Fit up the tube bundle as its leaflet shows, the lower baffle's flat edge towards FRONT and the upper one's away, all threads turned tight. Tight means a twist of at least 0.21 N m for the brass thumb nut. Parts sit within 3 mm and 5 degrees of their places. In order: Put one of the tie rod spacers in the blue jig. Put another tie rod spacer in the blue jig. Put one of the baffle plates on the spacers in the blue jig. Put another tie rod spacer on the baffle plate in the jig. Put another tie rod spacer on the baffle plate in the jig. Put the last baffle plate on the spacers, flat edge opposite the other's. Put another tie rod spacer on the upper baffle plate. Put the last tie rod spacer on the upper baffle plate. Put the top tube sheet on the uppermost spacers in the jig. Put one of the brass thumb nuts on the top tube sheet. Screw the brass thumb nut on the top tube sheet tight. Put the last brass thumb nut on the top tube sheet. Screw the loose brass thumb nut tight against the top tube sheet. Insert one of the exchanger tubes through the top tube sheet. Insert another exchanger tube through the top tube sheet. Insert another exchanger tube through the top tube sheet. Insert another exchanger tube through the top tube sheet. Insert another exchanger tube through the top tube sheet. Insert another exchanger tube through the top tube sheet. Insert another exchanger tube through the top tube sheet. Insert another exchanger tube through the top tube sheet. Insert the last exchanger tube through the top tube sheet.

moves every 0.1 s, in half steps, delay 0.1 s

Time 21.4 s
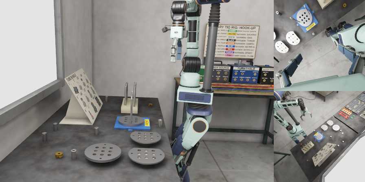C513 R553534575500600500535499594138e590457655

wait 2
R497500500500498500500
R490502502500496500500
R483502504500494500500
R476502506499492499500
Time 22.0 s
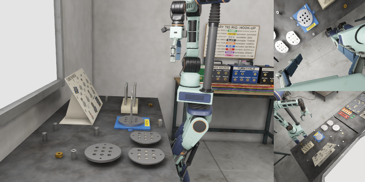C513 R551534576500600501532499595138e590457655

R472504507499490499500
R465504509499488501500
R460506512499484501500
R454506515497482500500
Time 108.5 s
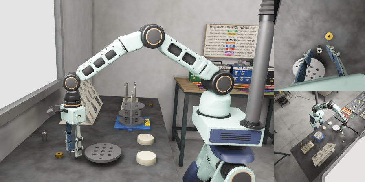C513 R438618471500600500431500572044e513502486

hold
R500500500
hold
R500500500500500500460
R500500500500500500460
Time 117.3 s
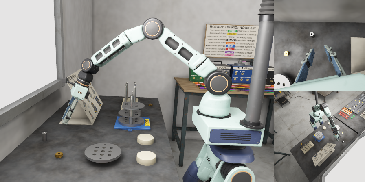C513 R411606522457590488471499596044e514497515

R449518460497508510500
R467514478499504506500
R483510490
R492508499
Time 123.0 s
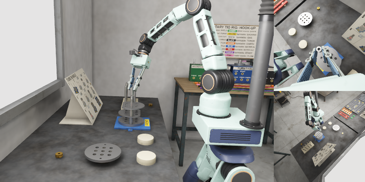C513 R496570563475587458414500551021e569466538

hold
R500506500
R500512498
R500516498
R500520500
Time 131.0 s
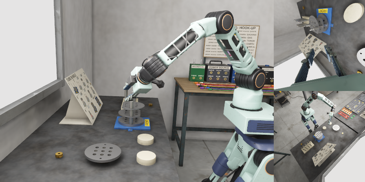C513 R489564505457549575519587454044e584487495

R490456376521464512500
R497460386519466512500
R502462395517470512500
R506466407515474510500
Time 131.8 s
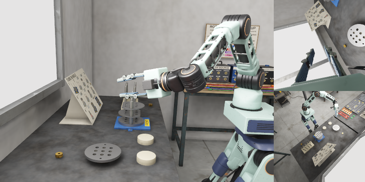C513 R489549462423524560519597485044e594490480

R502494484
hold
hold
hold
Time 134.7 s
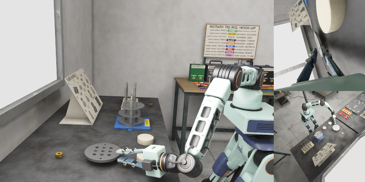C513 R488619459421522557518598488021e582538464

R474512517
R476506517
R483504512
R489504507
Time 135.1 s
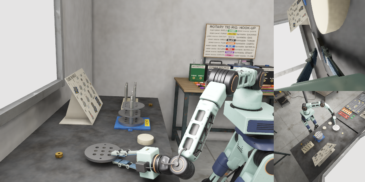C513 R483621463421522557518598488021e580540465

R492502505
hold
R498500502
hold
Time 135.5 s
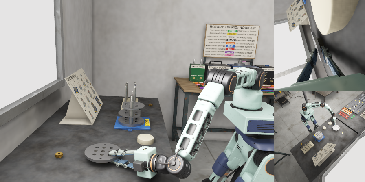C513 R481621463421522557518598487021e580541466

hold
hold
R500500500500500500479
hold
hold
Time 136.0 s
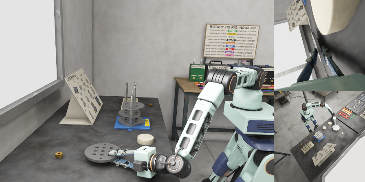C513 R481621464421522557518598488015e579541466

hold
hold
hold
R500494500
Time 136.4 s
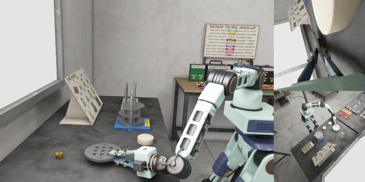C513 R481621464420519557516598489014e580542465

R500472500
R503442506
R506420513
R512406537498500500500
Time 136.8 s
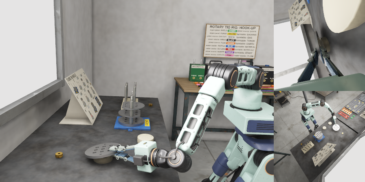C513 R482612465421523556520597487010e581529467

R518414570503502508500
R525436596507504509500
R523446600510504513500e506448521
R525450598510504513500
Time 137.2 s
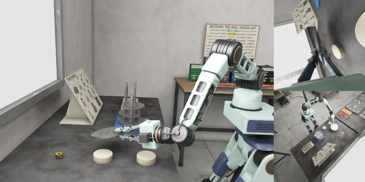C513 R486599482420521556517598488010e583510473

R525452600509504511500
R527452598507504511500
R527454600507504511500
R527456598509504511500
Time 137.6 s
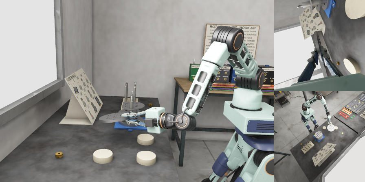C513 R492590503419516557513599491010e586499479

R527456598509504511500
R527454598507504511500
R527456598507504511500
R527456598507502511500
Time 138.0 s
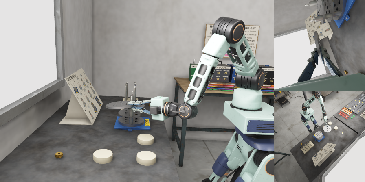C513 R497582524419510557509599494010e587492485

R529456597509502511500
R529456599509504511500
R529456597509506511500
R527456598510506513500
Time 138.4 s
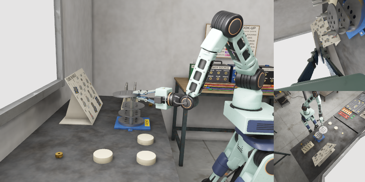C513 R503574545419505558505600498010e587486492

R527460600510504515500
R526480590
R520514568
R512532539
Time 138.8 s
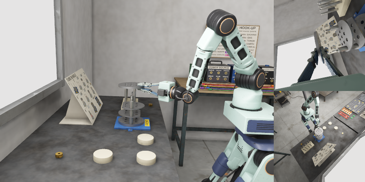C513 R508571564419500559501600500010e582488497

R504532516505502506500e457550495
R502518504
R502510502
R502502500
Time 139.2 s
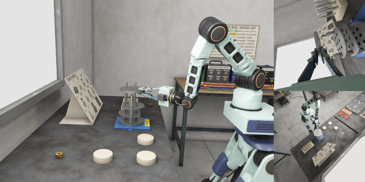C513 R509578567419500559501600501010e576494497

R502498498
R502496500
R500494500505500508500
hold
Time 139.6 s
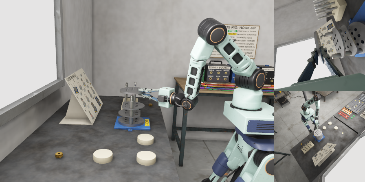C513 R509579566419500559500600501010e575495497

hold
R502494500505500506500
hold
R502494500505500508500
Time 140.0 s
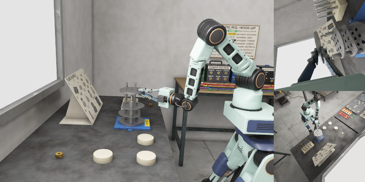C513 R509579566419499559500600501010e575496496

hold
hold
R498494496505498506500
R495498494
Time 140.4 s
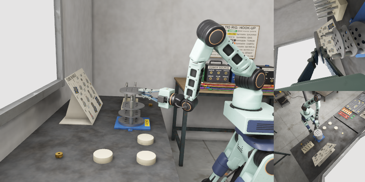C513 R509579566419498559499600502010e574497496

R495500494
R498498496
R500494498505500508500
hold
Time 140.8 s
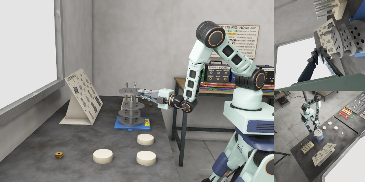C513 R508580565419497558498600502010e574498495

R502494500
hold
hold
R500494500
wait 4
R502492500
R502490500
hold
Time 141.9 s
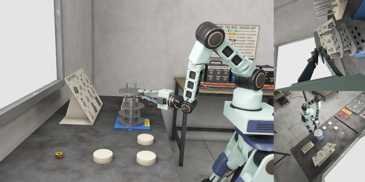C513 R508580565419497558498600502010e574498495

hold
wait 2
R502498498
R502500498
R502502498
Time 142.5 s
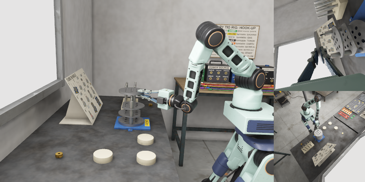C513 R508580565419497559498600502010e573499495

R502500500
R502502500
R500500500
hold
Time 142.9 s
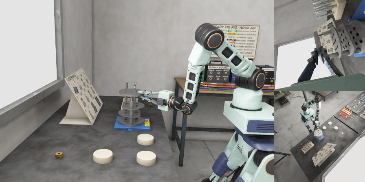C513 R508582565419497559498600502010e572501495

hold
hold
R502524500
R502550500
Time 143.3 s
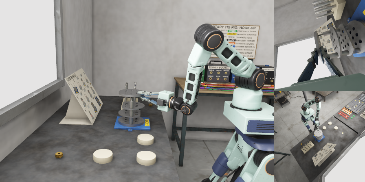C513 R508584565419496559497600503010e571503494

hold
R502498498
R500488498
hold
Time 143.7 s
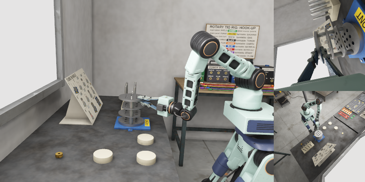C513 R508589565419498559498600502010e569507493

hold
hold
R502494500500498502520
R502494498
hold
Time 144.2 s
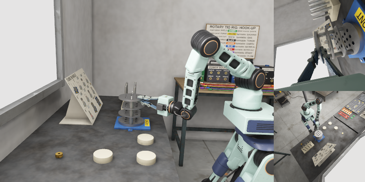C513 R508588565419498559499600501016e569505494

hold
R500504500502500500500
hold
R509502495
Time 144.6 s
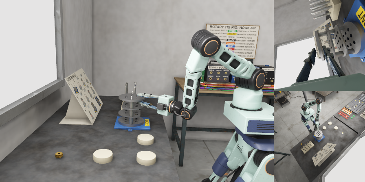C513 R508588565419497558498600503030e569507493

R523502485
R534494476
R539478471
R532458476
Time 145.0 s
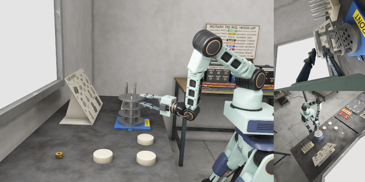C513 R513587561419497558498600502030e572504490

R517442490
R504442500
R500456502
R500474500
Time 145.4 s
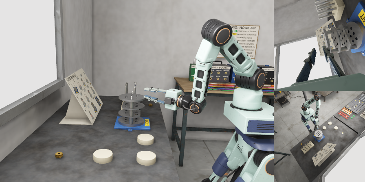C513 R516576559419497558498600502030e581492493

hold
hold
hold
hold
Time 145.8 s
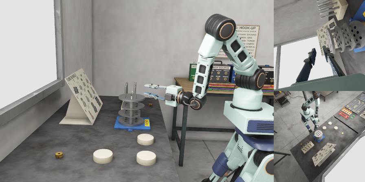C513 R516573559419497558498600503030e581491493

hold
R498502500
hold
R498502500
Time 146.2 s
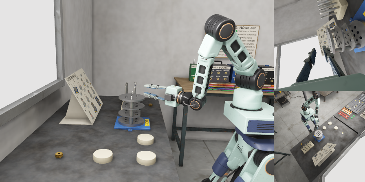C513 R516574559419497558498600503030e581491493

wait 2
B501501500
B506503500
B516507500
B528513500
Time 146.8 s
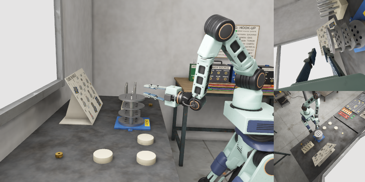C513 R515574558419497558498600503030e578491492

B538518500
B546522500
B552525500
B557527500
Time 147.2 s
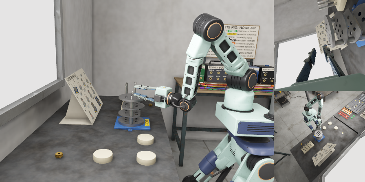C513 R497574550419497558498600503030e559491483

B558528500
B558528500
B553525500
B548523500
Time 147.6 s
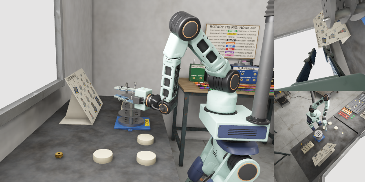C513 R472574539419497558498600503030e534491471

B540519500
B531515500
B521510500
B510504500
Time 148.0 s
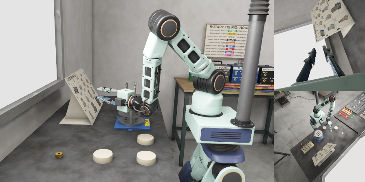C513 R455574531419497558498600503030e520491465

hold
hold
hold
hold
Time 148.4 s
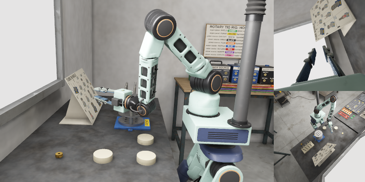C513 R454574531419497558498600503030e519491465

hold
R495508491490508499522
R488516479480516498500
R483518474474520499500
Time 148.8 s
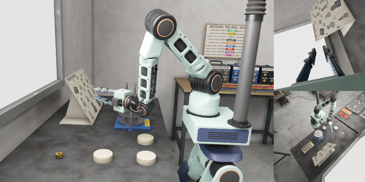C513 R453575529421500562498600498036e521489465

R483520472472520497500
R483522470472520497500
R483522470472522497500
R483522470470522497500
